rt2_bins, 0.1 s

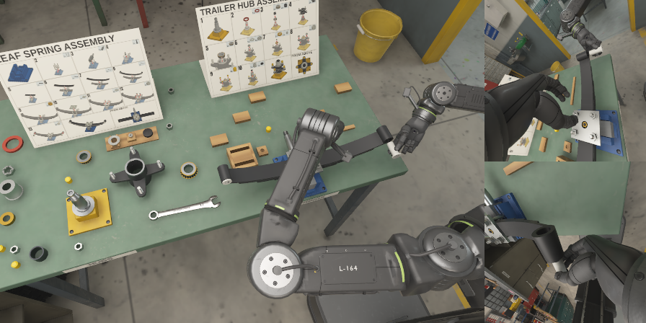R 391 22 139, -58 82 4, -2 3 -100, 14, tips 12 25 105, 20 51 106, 6 51 106, -8 35 51, -18 34 45. L 417 252 233, 0 0 -100, -58 82 0, 36, tips 12 -15 104, 20 -64 105, 6 -63 105, -8 -34 56, -18 -33 50. Base. Camera 40 623 988, 45 -17 -88, -30 -95 3

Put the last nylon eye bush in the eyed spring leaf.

0 130 128 128 128 128 132 255 129 128 127 128 128 128 128 128 128 128 128 128 128 128 128 128 128 128 128 128 128 141 128 128 128 128 128 128 128 128 128 128 128 128 128 128 128 128 128 128
